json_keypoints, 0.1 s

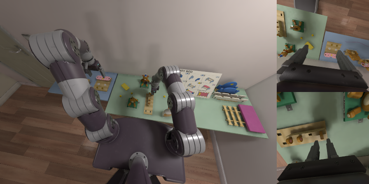R 507 -70 82, 0 0 -100, 100 -2 0, 26. L 419 376 383, 0 0 -100, 0 100 0, 94. Base. Camera 10 11 909, 50 7 -86, 14 -99 0
{"right": {"points": [506.4, -70.1, 201.6, 484.0, -69.8, 81.5, 530.1, -70.7, 81.7]}, "left": {"points": [418.8, 375.8, 503.3, 418.6, 432.6, 383.2, 418.6, 318.6, 383.4]}, "base": [0.0, 0.0, 0.000]}

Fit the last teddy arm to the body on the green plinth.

{"right": {"points": [505.9, -70.5, 185.4, 483.6, -70.1, 65.3, 529.7, -71.0, 65.5]}, "left": {"points": [419.0, 375.9, 503.2, 418.6, 432.7, 383.1, 418.6, 318.7, 383.3]}, "base": [0.2, 0.2, 0.000]}
